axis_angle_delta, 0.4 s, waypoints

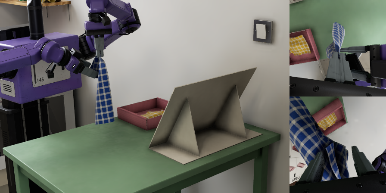R 394 -7 269, 9 86 -50, -90 28 32, 61. L 445 1 338, 0 0 -100, -53 -85 0, 2. Base. Camera 1769 -1172 685, -66 70 -28, 74 68 -3

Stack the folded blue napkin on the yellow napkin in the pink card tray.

right position: 0.0 0.5 -0.3; rotation: 0.44 -0.09 -0.89 0.1; gripper: 4.8
left gripper: 0.0
base: 0.0 0.0 0.0
